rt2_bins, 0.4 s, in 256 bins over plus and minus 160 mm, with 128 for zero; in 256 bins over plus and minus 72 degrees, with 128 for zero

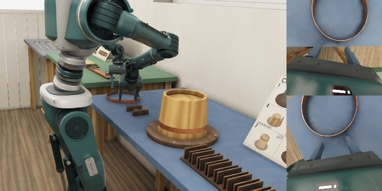R 335 203 839, 8 42 -90, 98 -22 -2, 70. L 386 429 839, -9 -41 -91, -98 22 0, 70. Base. Camera -361 -1297 1330, 45 85 -28, 89 -45 4

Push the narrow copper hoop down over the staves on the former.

0 130 139 112 128 128 128 93 126 118 112 128 128 127 92 128 128 128
